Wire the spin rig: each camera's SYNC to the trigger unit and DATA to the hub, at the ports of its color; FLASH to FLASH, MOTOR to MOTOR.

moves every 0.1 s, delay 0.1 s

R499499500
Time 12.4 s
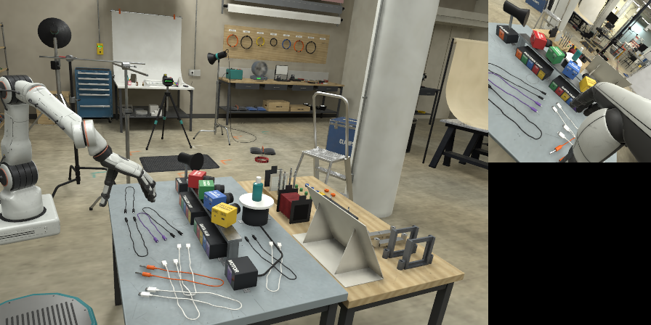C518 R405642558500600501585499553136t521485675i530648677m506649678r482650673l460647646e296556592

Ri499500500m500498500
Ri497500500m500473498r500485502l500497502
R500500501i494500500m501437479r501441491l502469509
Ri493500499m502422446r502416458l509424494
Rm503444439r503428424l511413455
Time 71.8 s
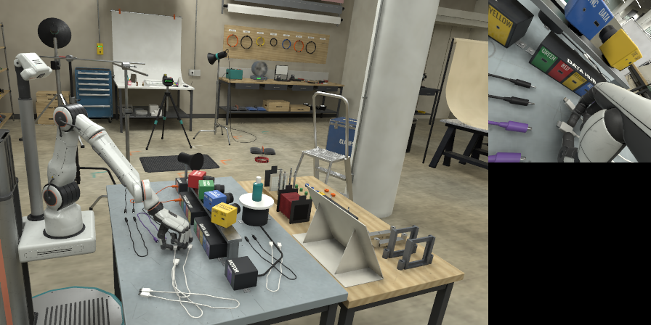C518 R447708580502599486599500513002t524548654i526582657m509561596r486557586l470557577e336582609

R499492500t501507498i501493497r499501497l500501497
R499485500t501507497m500501497r499501497
R499481499500503500500t500508497i501492496m500501497l500501498
R498482498501507500500t501508497r500502498l500501498
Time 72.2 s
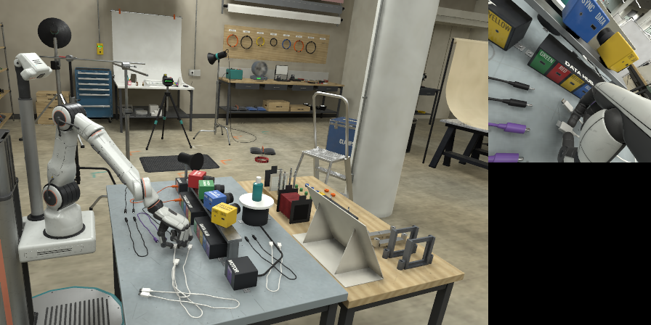C518 R447703580503599486599499513002t525548654i526582657m509563592r486558582l470558574e333582610

R498487497502511500500
R497494496502515500500
R497497496501516500500m500501499r499502499
R497497496501516500500
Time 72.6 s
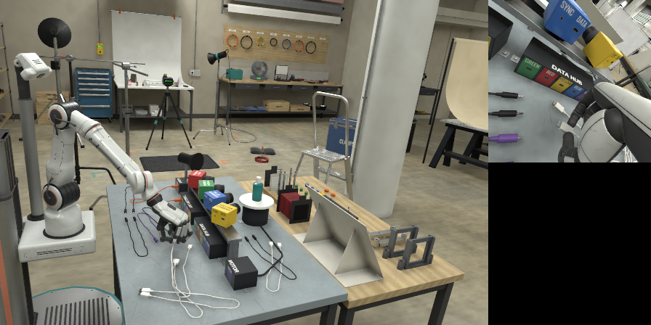C518 R446699578500599488600499494002t524549654i526582657m509563590r486560580l469559572e330581612

R497497496501515500500
R497498495501516500500
R497497495501516499500
R497497495501517499500
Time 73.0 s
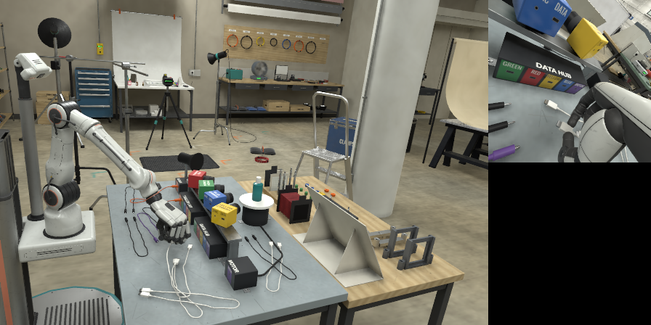C518 R445698576498600491596499470003t524549654i526582657m509564589r485561580l469559572e328581613

R496497495502517499500
R496497495501517499500
R496497495501518500500
R497497495501518500500
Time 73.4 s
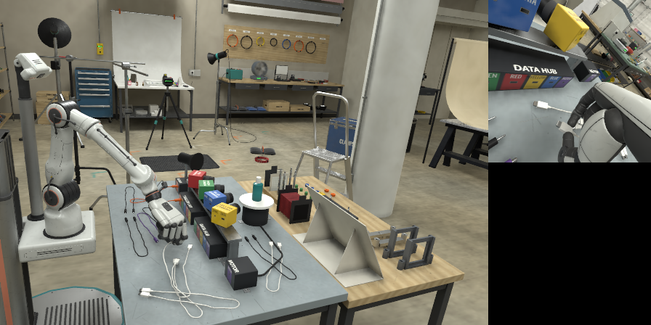C518 R443697574498600494585498447003t524549654i526582657m509564589r485561580l469559572e328581614

R497497495501518499500
R496497496501517498500
R495497496501517499500
R496498496501517499500
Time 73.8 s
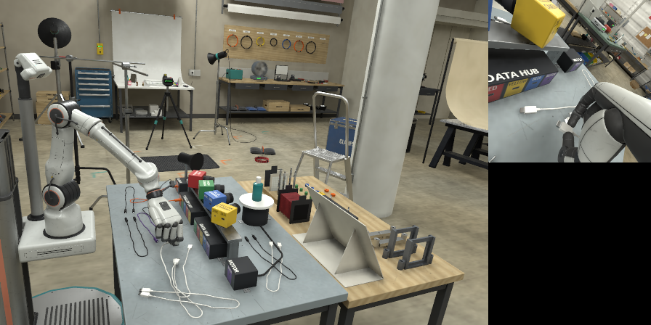C518 R442696572499600497567498426003t524549654i526582657m509564589r485561580l469559572e329581614

R496498496500518499500
R496497495500517499500
R496497496501515499500
R497499497501512500500
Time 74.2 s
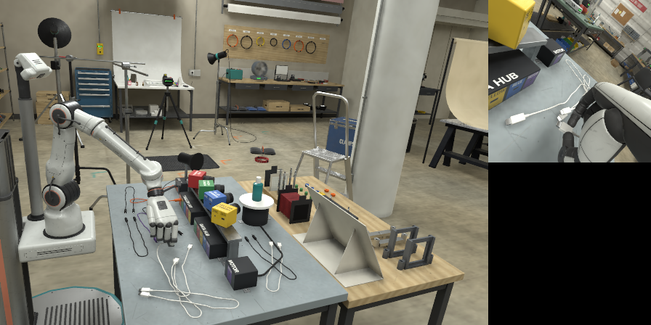C518 R440694570501600498546498411003t524549654i526582657m509564589r485561580l469559572e331581614

R498499499500508500500
hold
R499499500
hold
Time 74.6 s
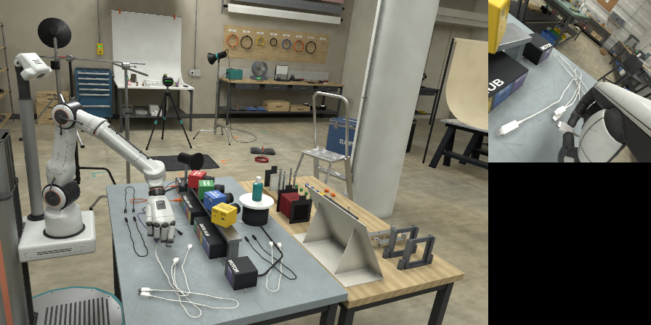C518 R439694570501600498537498407003t524549654i526582657m509564589r485561580l469559572e332581614

hold
R509503504t501510496i502490495m500500501l500500501
R520507509500501500500t502518492i503482490m500499502r500499501l501499502
R529511514499501500500t503526487i505475485l501500501
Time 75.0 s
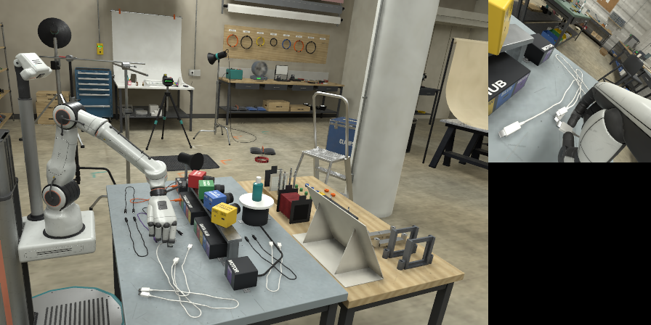C518 R444696571501600498537498407002t524549654i526581657m509564590r485561580l469559573e337582614

R533512515499501499500m500500501r500500499
R534511516i506475484m500501499l500501499
R532508514500501499500t504524488
R527504513i505474483
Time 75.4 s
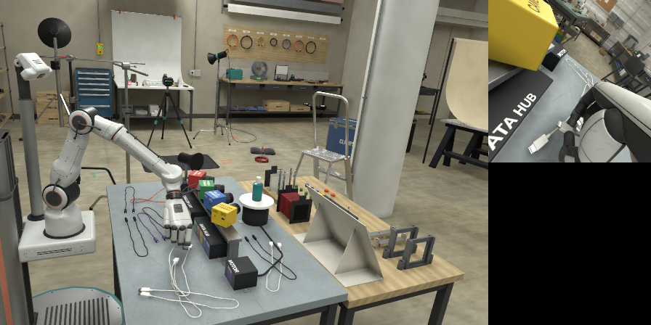C518 R459701577501600497535497406001t524551654i526582657m509564590r485561580l468559572e352587614

R520500510
R510498505
R503499501
hold
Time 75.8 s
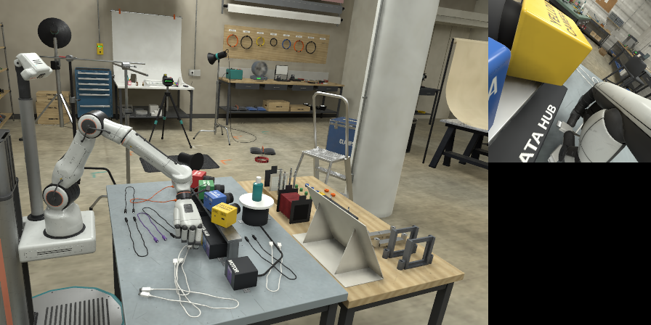C518 R465701580501600497535497406001t524551654i526581657m509564590r485561580l468560572e356589615

R499499499500500499500
hold
R499499500
hold
R500499501498501499500
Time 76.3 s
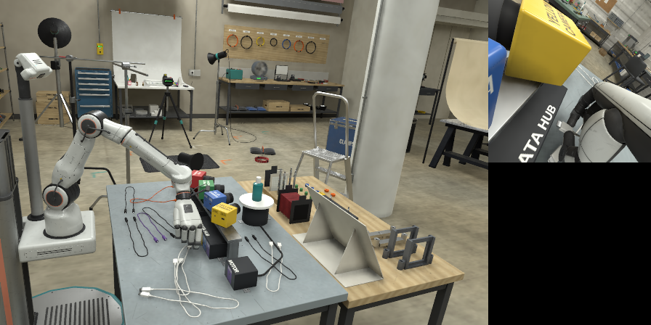C518 R465701580502600497535497406001t524551654i526581657m509564590r485561580l468560572e356589615

R501499502495502498500
R502499503494502498500
R502500503494502499500
R504500503496502499500
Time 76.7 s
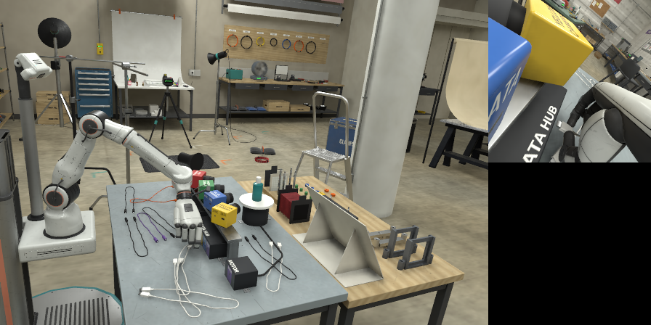C518 R466701580504599490532490406001t524551653i526581657m509564590r485561580l468560572e358590617

R505500503497501499500
R503499502
R501499501
hold
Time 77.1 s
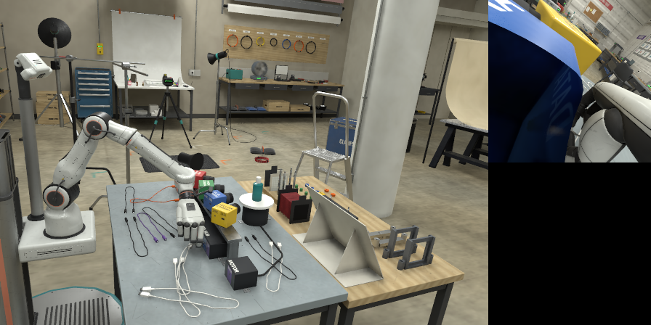C518 R467701581504599487531486406001t524551653i526581657m509564590r485561580l468560572e360591617

hold
R500499501
R502499501
R503499502500500499500
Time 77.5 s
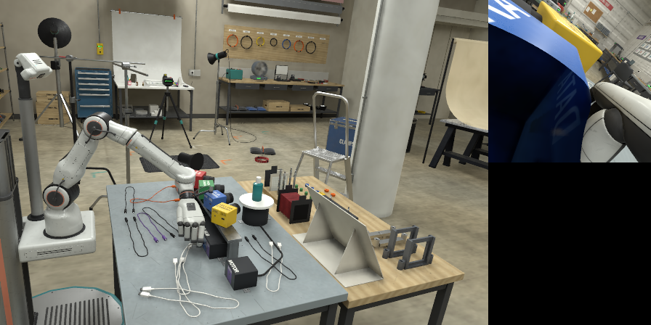C518 R468701581504599487531486406001t524551653i526581657m509564590r485561580l468560572e360591618

R503499502
R503498502500500498500
R503499503t506523489m500500499
R503499503500499498500
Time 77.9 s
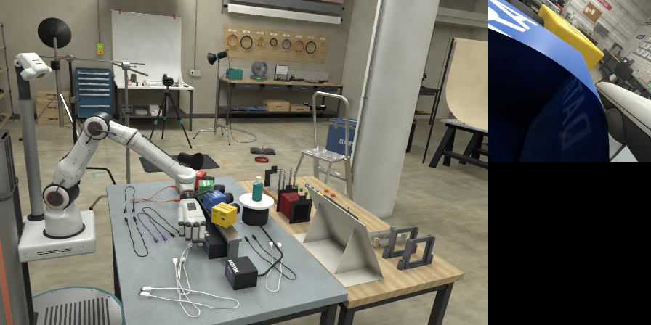C518 R469701581506599487530485406001t523551653i526582657m509564589r485561580l468560572e361591618

R504499503501499497500
hold
hold
R504498503499499499500
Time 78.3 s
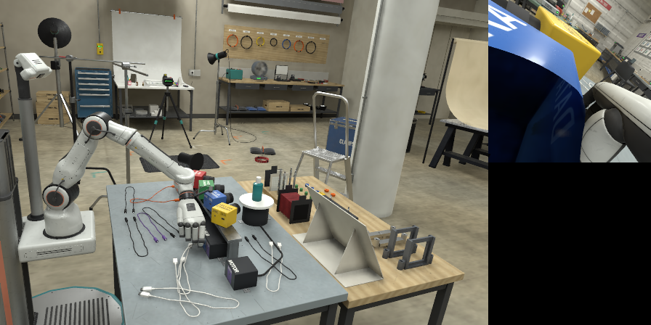C518 R469701582509599488530485406001t523551653i526582657m509564589r485561580l468560572e360591618

R505497504500499497500
R505497504500499497500
R506498505500499497500
R507498506500498496500
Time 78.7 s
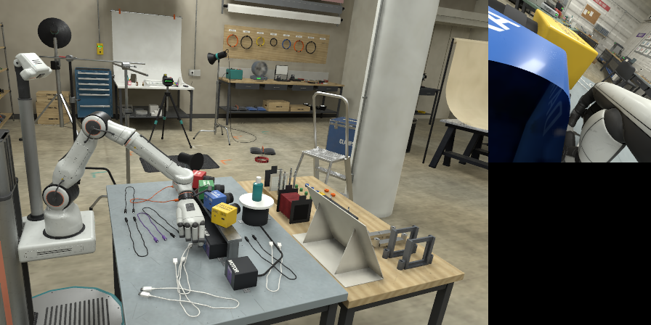C518 R470701582513598488530484406001t523551653i526582657m509564589r485561580l468560572e359591618

R508497507500498496500t505524488i505474484
R508497507500498497500
R509497507500498497500
hold
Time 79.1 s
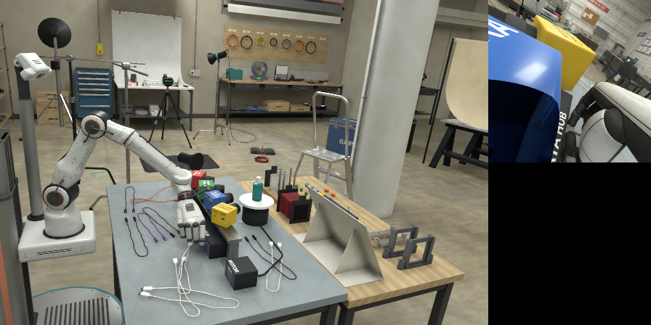C518 R472701582518598488530483406000t521552653i525582657m509564589r485561580l468560572e358590618

hold
hold
R501497502
R498497499
R498497499
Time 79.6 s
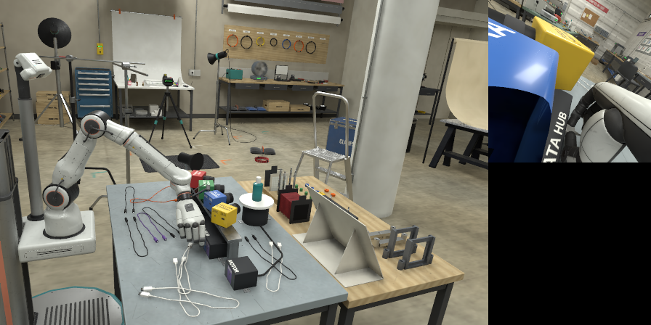C518 R471701582519598489530483406000t521551654i525582657m509564589r485561580l468560572e357590617

hold
hold
Rt503512495i503486493
Rt500501500i500499500
R499498500500500499500t500499500i500501500
